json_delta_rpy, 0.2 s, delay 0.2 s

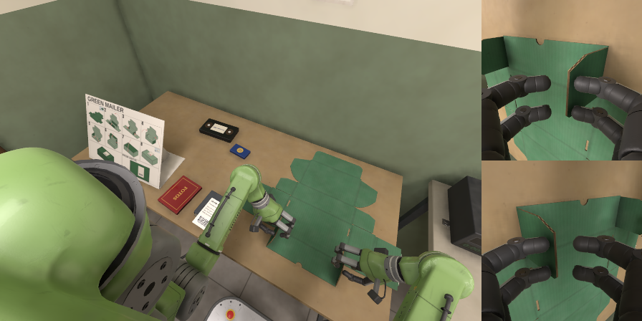R 404 -135 71, 0 56 -83, 0 83 56, 23, tips 18 -20 130, 18 19 130, -18 19 130, -18 -20 130. L 404 61 71, 0 -56 -83, 0 83 -56, 22, tips 18 19 130, 18 -19 130, -18 -19 130, -18 19 130. Base. Camera 98 39 775, 55 33 -77, 51 -86 0

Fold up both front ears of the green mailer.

{"right": {"position": {"x": -0.4, "y": 15.8, "z": -13.2}, "grip": 0.22, "thumb": {"thumb_x": 0.0, "thumb_y": -1.1, "thumb_z": 0.5}}, "left": {"position": {"x": -0.9, "y": -15.7, "z": -12.8}, "rotation": {"roll": -0.1, "pitch": -0.1, "yaw": 0.0}, "grip": 0.20, "thumb": {"thumb_x": 0.0, "thumb_y": 1.3, "thumb_z": 0.4}, "index": {"index_x": 0.0, "index_y": -3.9, "index_z": 0.1}, "middle": {"middle_x": 0.0, "middle_y": -3.9, "middle_z": 0.1}}}
